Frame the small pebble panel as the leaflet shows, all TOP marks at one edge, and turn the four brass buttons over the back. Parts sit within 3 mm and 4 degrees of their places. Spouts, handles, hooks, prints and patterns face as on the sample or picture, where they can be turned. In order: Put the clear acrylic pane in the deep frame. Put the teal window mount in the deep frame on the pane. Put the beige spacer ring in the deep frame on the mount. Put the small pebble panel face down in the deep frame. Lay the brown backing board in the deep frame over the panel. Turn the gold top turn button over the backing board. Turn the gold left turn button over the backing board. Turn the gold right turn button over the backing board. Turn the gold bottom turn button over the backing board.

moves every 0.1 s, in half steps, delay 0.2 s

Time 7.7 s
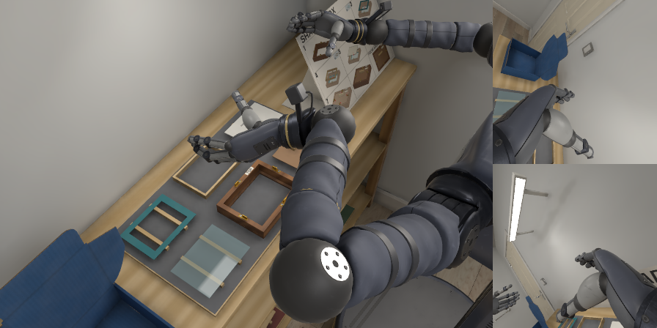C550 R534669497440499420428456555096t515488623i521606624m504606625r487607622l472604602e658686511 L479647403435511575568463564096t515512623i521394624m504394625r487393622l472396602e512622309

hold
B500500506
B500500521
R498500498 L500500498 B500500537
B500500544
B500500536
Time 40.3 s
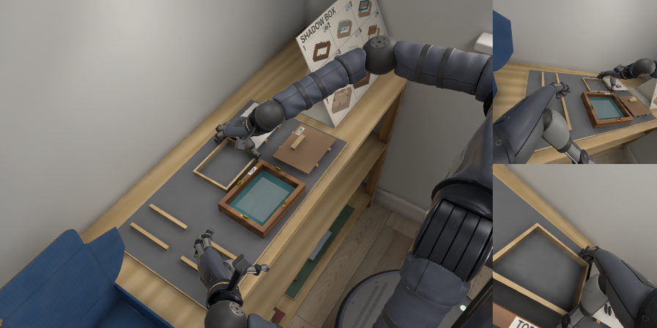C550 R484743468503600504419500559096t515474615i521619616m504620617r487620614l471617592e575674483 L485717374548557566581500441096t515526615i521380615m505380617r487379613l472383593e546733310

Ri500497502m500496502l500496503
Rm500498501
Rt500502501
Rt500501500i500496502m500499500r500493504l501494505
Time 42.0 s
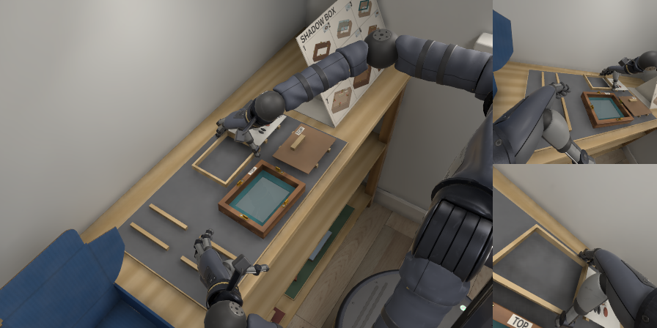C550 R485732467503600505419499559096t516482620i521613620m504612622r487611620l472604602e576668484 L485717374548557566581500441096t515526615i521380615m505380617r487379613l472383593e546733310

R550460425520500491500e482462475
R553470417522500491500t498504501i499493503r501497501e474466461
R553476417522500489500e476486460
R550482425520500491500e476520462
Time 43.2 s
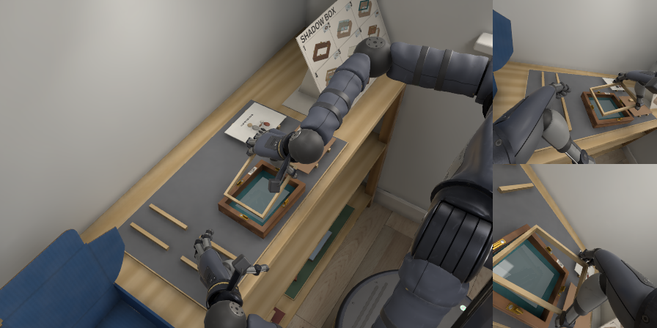C550 R507720437514594532419493558096t515481620i521613621m504612622r487611620l472604602e568668472 L485717374548557566581500441096t515526615i521380615m505380617r487379613l472383593e546733309

R506510499496506501500
R510520498493510503500
R510524498495506503500
R506522499496502501500
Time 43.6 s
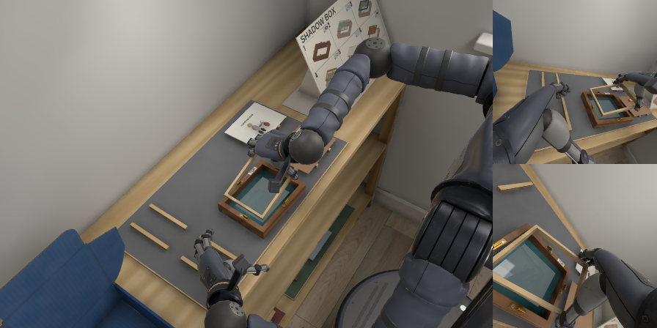C550 R507722437515594530421493560096t515481620i521613621m504612622r487611620l472604602e568668472 L485717374548557566581500441096t515526615i521380615m505380617r487379613l472383593e546733309

R502516498494500499500
R500514500492500497500
R498518502492500497500
R495524503490500496500
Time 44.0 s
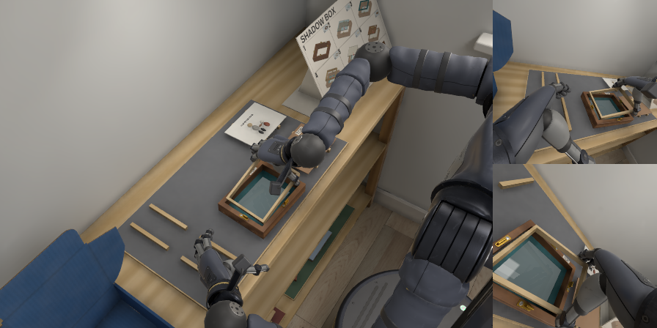C550 R509727436515596525422496562096t515481620i521613621m504612622r487611620l472604602e569672473 L485717374548557566581500441096t515526615i521380615m505380617r487379613l472383593e546733309

R498526502492500501500
R500526500493500503500
R500522500491500505500
R500514502491500507500t498504501
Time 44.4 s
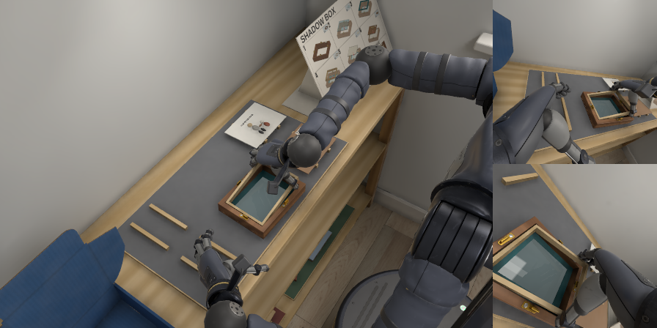C550 R508732436515597519422500562096t515481620i521613621m504612622r487611620l472604602e570676475 L485717374548557566581500441096t515526615i521380615m505380617r487379613l472383593e546733309

R502508500
R500502500
hold
hold
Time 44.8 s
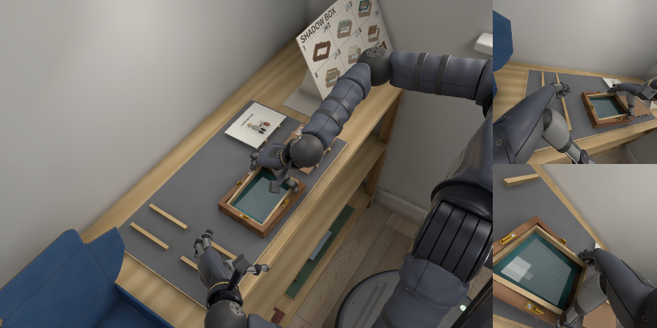C550 R508734436513598515422501562096t515481620i521613621m504612622r487611620l472604602e572678477 L485717374548557566581500441096t515526615i521380615m505380617r487379613l472383593e546733309

R500498500t497503501i500495502
R500496500t500501500i500498501m500499500r500499500
Rt500499500i500501500m500501500r500501500l500501499
R500494500t501498499i500502499m500503499r500502499l500502498
R500484500t500497498i500503498m500504498r500504498l500504497e500484502
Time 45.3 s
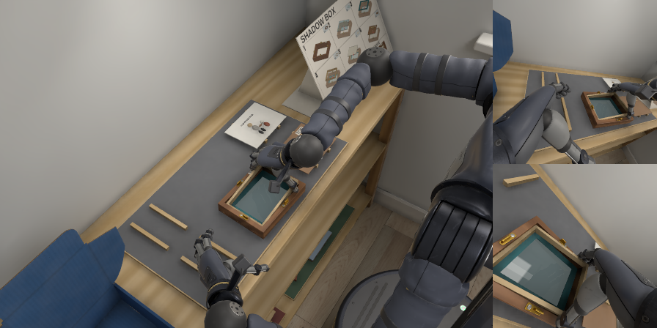C550 R508734436513598515422500562096t514480619i521613621m504612622r487611620l472604602e572678477 L485717374548557566581500441096t515526615i521380615m505380617r487379613l472383593e546733309

R499474506t500496497i500504496m500505496r500505497l500505497
R496470528498500502500t502495496i500506495m500506495r500507495l500510492
R492476551t499497498m500504497r500506495
R486486579497498504500t500498499i500502499l500505496
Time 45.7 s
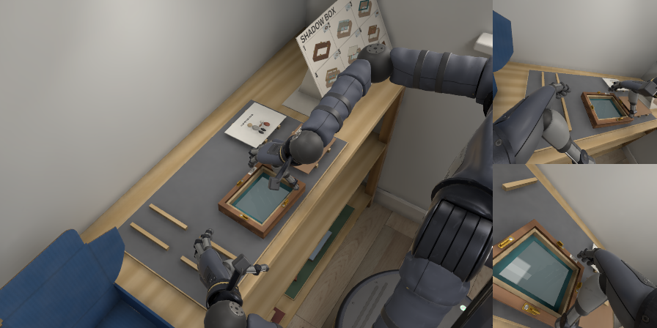C550 R507730437512598515422500562096t515477617i521617618m504616619r487615617l472609599e573675479 L485717374548557566581500441096t515526615i521380615m505380617r487379613l472383593e546733310

R481496594495498503500
R478502602495498503500l499503497
R478504604495498505500e541496547
R479504606495498505500e544494545
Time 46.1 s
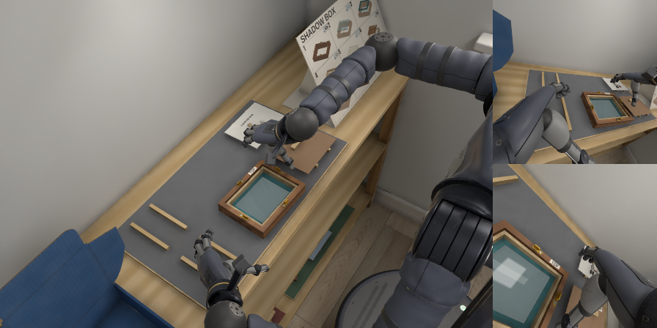C550 R504727454510599512421501561096t515474615i521620616m504619617r487620613l472615594e580674489 L485717374548557566581500442096t515526615i521380615m505380617r487379613l472383593e546733310

R479502606495498505500e535494536
R480504602495498503500e534502530
R481508596495498503500e529506523
R484524574495498503500
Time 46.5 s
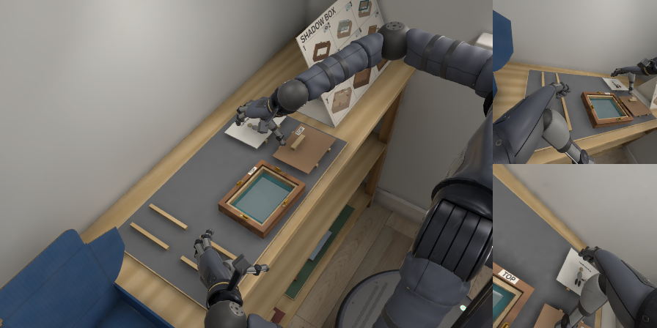C550 R499728477507599509420500560096t515474615i521620616m504619617r487620613l472614595e588673497 L485717374548557566581500442096t515526615i521380615m505380617r487379613l472383593e546733310

R490538549
R494540523500500502500
R499530508
R500516500
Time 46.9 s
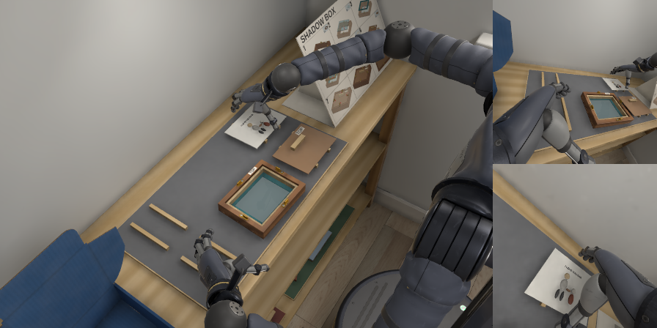C550 R496733491506600506419501559096t515474615i521620616m504619617r487620613l472614595e591676498 L485717374548558566581500441096t515526615i521380615m505380617r487379613l472383593e547733310

hold
hold
hold
R500510500t500503501i500497501m500499500r500498502l499501499
